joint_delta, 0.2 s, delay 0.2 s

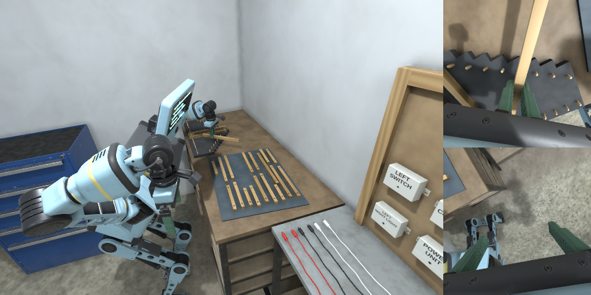R joints 66 138 1 111 144 -105 15, 272 -418 283, 0 0 -100, 0 -100 0, 110. L joints 130 92 -72 120 101 -109 1, 368 467 73, 0 0 -100, -48 -88 0, 14. Torso joints 276. Base. Camera 429 -890 759, -1 87 -50, 100 -4 -8

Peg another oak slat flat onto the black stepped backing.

R500501501498501498499500 L511625496444470480495486 T498 B500500500
